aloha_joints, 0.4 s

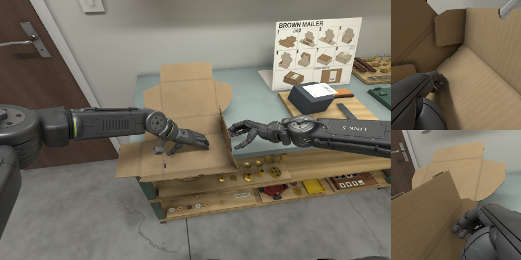R joints 91 70 -122 109 -25 10 162, 480 -188 70, -12 76 -65, 99 15 -1, 49, tips 13 9 104, 18 72 105, 3 70 105, -11 71 102, -23 72 92. L joints 85 20 -114 83 115 -30 -42, 499 -34 -2, 1 -2 -100, -5 100 -2, 81, tips 13 31 89, 18 -110 89, 4 -110 91, -11 -111 88, -26 -106 69. Torso joints 677. Base. Head -8 49. Camera 128 -11 544, 65 -9 -75, -13 -99 0
[1.489, 0.351, -1.991, 1.454, 2.010, -0.532, -0.729, 1.00, 0.013, 0.031, 0.089, 0.018, -0.110, 0.089, 0.004, -0.110, 0.091, -0.011, -0.111, 0.088, -0.026, -0.106, 0.069, 1.582, 1.216, -2.124, 1.903, -0.438, 0.181, 2.821, 0.61, 0.013, 0.009, 0.104, 0.018, 0.072, 0.105, 0.003, 0.070, 0.105, -0.011, 0.071, 0.102, -0.023, 0.072, 0.092, 0.677, 0.000, 0.000, 0.000, -0.134, 0.850]

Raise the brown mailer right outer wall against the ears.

[1.473, 0.341, -1.989, 1.432, 2.015, -0.548, -0.746, 1.00, 0.009, 0.025, 0.093, 0.018, -0.110, 0.089, 0.003, -0.103, 0.095, -0.011, -0.110, 0.089, -0.026, -0.106, 0.069, 1.115, 1.372, -1.691, 1.796, 0.010, 0.516, 2.399, 0.80, 0.013, 0.001, 0.105, 0.018, 0.083, 0.105, 0.004, 0.078, 0.105, -0.011, 0.078, 0.102, -0.023, 0.079, 0.090, 0.675, 0.000, 0.000, 0.000, -0.134, 0.850]
